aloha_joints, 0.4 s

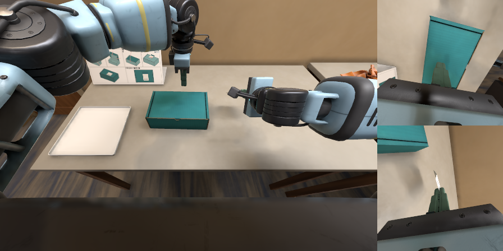R joints 123 52 -102 130 -152 77 1, 563 -203 170, 84 -1 -54, 54 1 84, 0. L joints 133 0 -106 49 -69 87 -46, 627 19 168, -1 0 -100, -100 4 1, 0. Torso joints 369. Base. Head 0 55. Camera 200 0 480, 57 0 -82, 0 -100 0
[2.313, -0.001, -1.857, 0.855, -1.205, 1.512, -0.797, 0.00, 2.154, 0.899, -1.776, 2.276, -2.656, 1.337, 0.009, 0.00, 0.369, 0.000, 0.000, 0.000, 0.000, 0.961]

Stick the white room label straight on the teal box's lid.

[2.306, -0.001, -1.859, 0.853, -1.206, 1.508, -0.798, 0.00, 2.115, 0.556, -1.746, 2.240, -2.642, 1.612, 0.181, 0.00, 0.372, 0.000, 0.000, 0.000, 0.001, 0.960]
